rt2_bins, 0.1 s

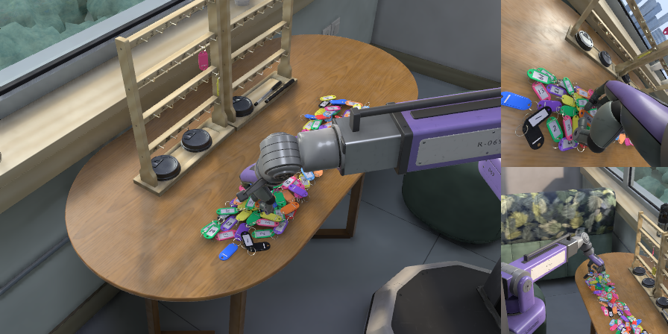R 626 -103 53, -19 6 -98, 38 -91 -13, 1, tips 18 32 105, 19 62 105, 7 32 70, -8 29 64, -17 31 57. Camera 766 621 837, -12 -73 -67, -99 16 0

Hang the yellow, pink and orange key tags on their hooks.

0 131 124 137 134 131 146 255 128 128 128 128 128 128 128 128 128 128 128 128 128 128 128
